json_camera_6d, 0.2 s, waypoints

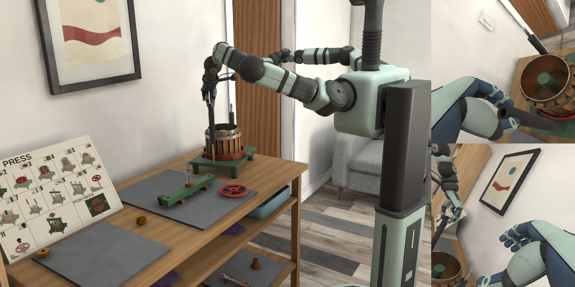R 189 -326 1844, -42 88 -24, -85 -47 -25, 60, tips 12 3 105, 17 75 105, 4 75 106, -10 76 102. L -17 -155 1615, 5 96 29, 29 26 -92, 15, tips 12 -25 104, 20 -51 105, 5 -54 105, -8 -36 46. Base. Camera 643, -5 -95 -30
{"right": {"position": [0.189, -0.326, 1.844], "rotation": [0.331, -0.098, -0.939, -0.846, -0.472, -0.249], "gripper": 0.060, "thumb": [0.012, 0.003, 0.105], "index": [0.017, 0.075, 0.105], "middle": [0.004, 0.075, 0.106], "ring": [-0.010, 0.076, 0.102]}, "left": {"position": [-0.017, -0.155, 1.615], "rotation": [0.955, -0.132, 0.267, 0.293, 0.260, -0.920], "gripper": 0.015, "thumb": [0.012, -0.025, 0.104], "index": [0.020, -0.051, 0.105], "middle": [0.005, -0.054, 0.105], "ring": [-0.008, -0.036, 0.046]}, "base": [0.000, 0.000, 0.000]}

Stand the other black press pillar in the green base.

{"right": {"position": [0.189, -0.326, 1.845], "rotation": [0.331, -0.098, -0.939, -0.846, -0.472, -0.249], "gripper": 0.060, "thumb": [0.012, 0.003, 0.105], "index": [0.017, 0.075, 0.105], "middle": [0.004, 0.075, 0.106], "ring": [-0.010, 0.076, 0.102]}, "left": {"position": [-0.015, -0.122, 1.624], "rotation": [0.955, -0.132, 0.267, 0.293, 0.261, -0.920], "gripper": 0.000, "thumb": [0.015, -0.042, 0.098], "index": [0.019, -0.043, 0.102], "middle": [0.005, -0.045, 0.101], "ring": [-0.008, -0.036, 0.046]}, "base": [0.000, 0.000, 0.000]}
